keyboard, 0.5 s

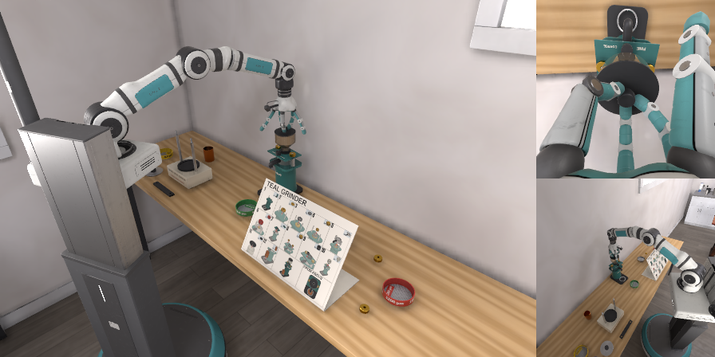R 50 653 1544, 0 100 0, 25 0 97, 18, tips 0 -16 146, 99 -33 140, 11 15 146, -10 14 146, -89 -29 145. Base. Camera 983, -2 51 86, 100 4 0

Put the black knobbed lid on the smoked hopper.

> z9 thumb 0 -13 4 index -2 1 1 middle 7 10 3 ring -7 10 3
